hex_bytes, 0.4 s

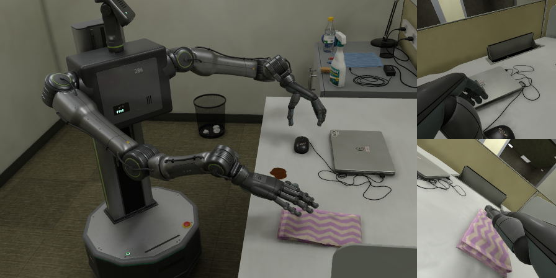R 159 851 1038, 25 97 -6, 93 -26 -25, 31, tips 66 123 89, 31 166 121, 5 179 124, -20 166 123, -43 136 112. L 329 770 1472, -4 93 -38, -97 5 23, 90, tips 18 -2 148, 25 -110 149, 5 -109 149, -15 -111 145, -32 -108 129. Camera 1639, -3 49 87, 100 6 0

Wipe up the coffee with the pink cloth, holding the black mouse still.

8027FB80E800800800B998008008008008008008008008008008008008008008007F57FE80D800800800374800800800800800800800800800800800800800800800
